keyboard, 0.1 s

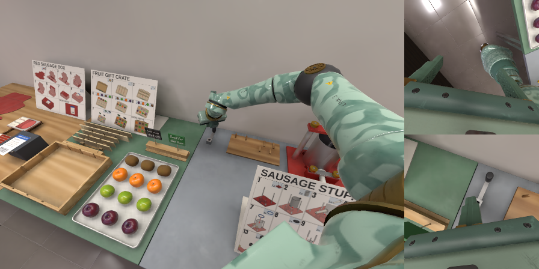R 29 498 591, -13 86 49, 96 -1 26, 0. L -511 285 -78, 0 100 1, 87 0 49, 110. Base. Camera 627, 0 69 72, 100 0 0

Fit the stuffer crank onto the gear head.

R> d1 f3 i1 e2 j1 z40
